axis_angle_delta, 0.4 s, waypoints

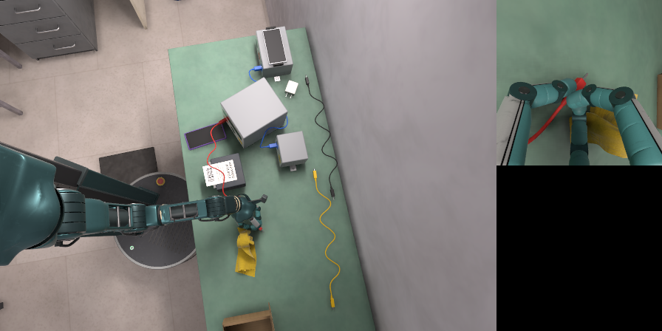R 503 142 18, 64 -31 -70, -6 -93 35, 4, tips 0 -13 150, -6 -3 136, -10 6 149. Base. Camera 476 117 1253, -7 18 -98, 94 35 0

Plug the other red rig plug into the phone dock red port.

position: -0.2 -0.1 -0.5; rotation: -0.20 0.98 -0.08 0.8; gripper: 3.0; thumb: 0.0 3.4 -2.5; index: -0.9 -0.5 -0.1; middle: 4.0 -2.3 -4.1
base: 0.0 0.0 0.0
